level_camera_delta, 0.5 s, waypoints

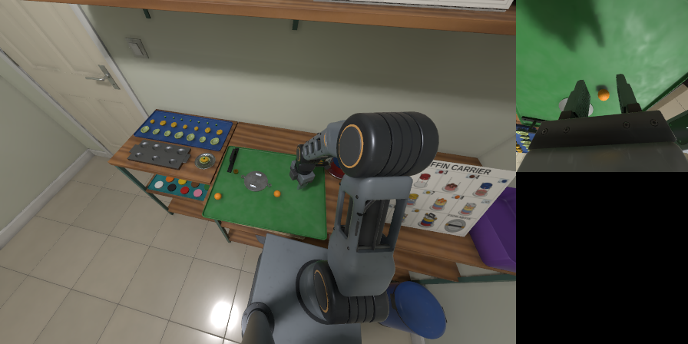R 178 646 395, 1 100 1, 36 1 -93, 44. Base. Head 14 55. Camera 744, 0 82 57, 100 0 0

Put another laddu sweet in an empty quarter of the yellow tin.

R421521486500500501501 B500500499 E497499
